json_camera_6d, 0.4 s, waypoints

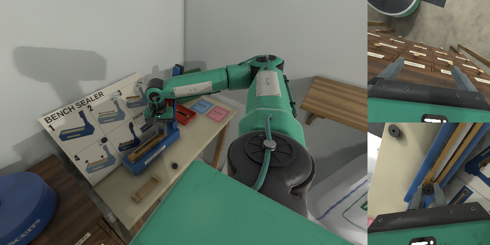R -100 38 755, 0 73 68, -100 2 -1, 24. L -514 516 145, 0 73 68, -56 56 -61, 110. Base. Head -56 43. Camera 629, 1 -73 -68
{"right": {"position": [-0.100, 0.038, 0.755], "rotation": [0.020, 0.680, -0.733, -1.000, 0.015, -0.013], "gripper": 0.024}, "left": {"position": [-0.514, 0.516, 0.145], "rotation": [0.829, 0.383, -0.407, -0.559, 0.562, -0.610], "gripper": 0.110}, "base": [0.000, 0.000, 0.000], "head": [-0.979, 0.744]}

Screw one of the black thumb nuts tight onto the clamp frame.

{"right": {"position": [-0.100, 0.039, 0.755], "rotation": [-0.770, 0.433, -0.469, -0.638, -0.521, 0.567], "gripper": 0.018}, "left": {"position": [-0.514, 0.517, 0.145], "rotation": [0.830, 0.383, -0.405, -0.558, 0.563, -0.610], "gripper": 0.110}, "base": [0.000, 0.000, 0.000], "head": [-0.977, 0.745]}
